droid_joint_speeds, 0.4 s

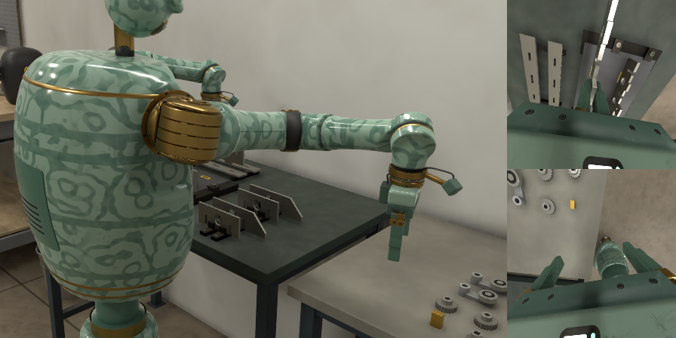R joints 82 -20 79 108 -38 -125 17, 392 -446 188, 0 0 -100, -86 -50 0, 110. L joints 101 56 -107 75 -112 95 -90, 526 421 169, 1 0 -100, -99 -17 -1, 6. Torso joints 408. Base. Camera -423 -1029 650, 58 75 -32, 80 -61 3

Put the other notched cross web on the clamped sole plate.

[0.00, 0.00, 0.00, 0.00, 0.00, 0.00, 0.00, 0.00, -0.04, 0.26, -0.04, -0.28, 0.05, -0.05, -0.52, 1.00, 0.000, 0.000, 0.000, 0.000]
